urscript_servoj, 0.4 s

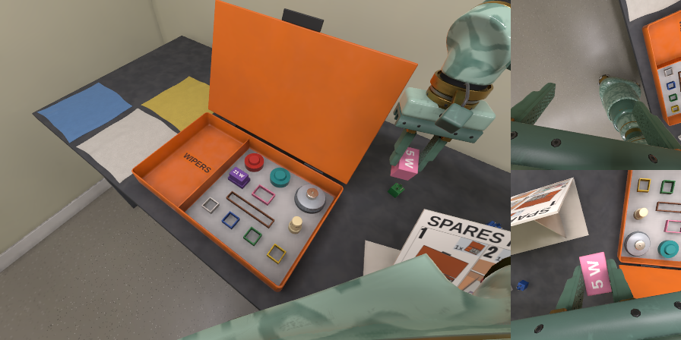R joints 50 88 -43 131 -119 117 40, 289 -363 278, -14 9 -99, 59 81 -1, 31. L joints 122 64 -100 100 150 -128 83, 438 364 401, 0 0 -100, 0 -100 0, 110. Torso joints 391. Base. Head -17 54. Camera 118 -22 618, 56 -17 -81, -29 -96 0
servoj([0.8807, 1.5428, -0.7435, 2.2842, -2.0716, 2.0486, 0.6933]) # right
rq_move(183) # right
servoj([2.1242, 1.1140, -1.7399, 1.7483, 2.6204, -2.2368, 1.4441]) # left
rq_move(0) # left
set_torso([0.391])
set_base([0.000, 0.000, 0.0000])
set_head([-0.2989, 0.9497])

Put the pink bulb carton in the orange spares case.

servoj([1.0095, 1.2129, -0.9125, 2.2102, -2.3334, 2.2641, 0.4715]) # right
rq_move(189) # right
servoj([2.1193, 1.1152, -1.7388, 1.7491, 2.6158, -2.2325, 1.4410]) # left
set_torso([0.392])
set_base([0.000, 0.000, 0.0005])
set_head([-0.2965, 0.9497])
